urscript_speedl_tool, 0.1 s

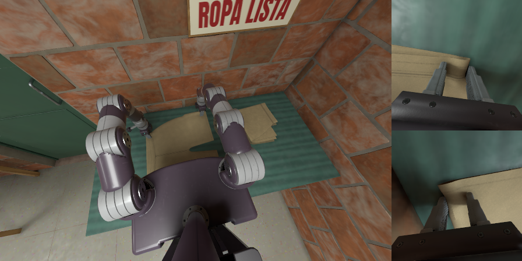R 41 859 610, -1 100 1, 19 1 -98, 38. L -337 858 418, 0 100 0, -19 0 98, 39. Base. Camera 1653, 0 89 46, 100 0 0

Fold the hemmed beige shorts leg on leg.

speedl(in_tool([0.002, 0.012, 0.003, 0.00, 0.00, 0.00]), a=5) # right
rq_move(160) # right
speedl(in_tool([0.000, -0.012, 0.003, 0.00, 0.00, 0.00]), a=5) # left
rq_move(153) # left
set_base([0.000, 0.000, 0.00])
